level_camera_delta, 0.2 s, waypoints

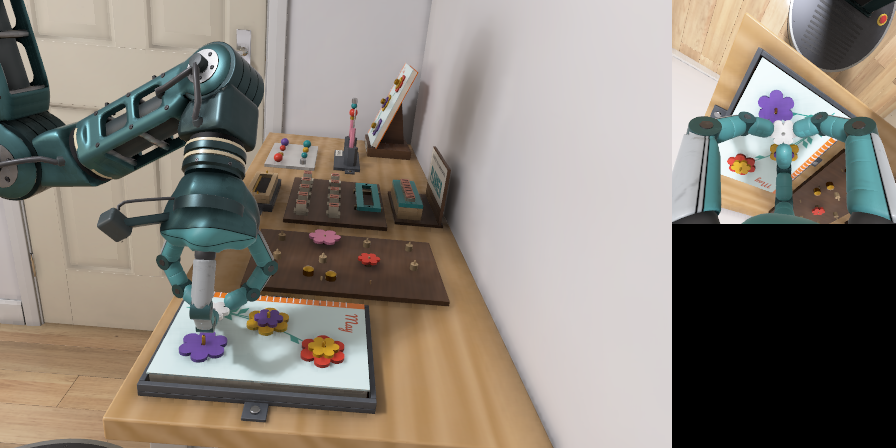R -105 317 464, 0 100 1, -5 -1 100, 25, tips 0 -22 136, 18 10 137, -18 10 136. Camera 371, 3 40 92, 100 -9 0

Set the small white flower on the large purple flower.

R498500489499505500485t500505497i494494495m505495496
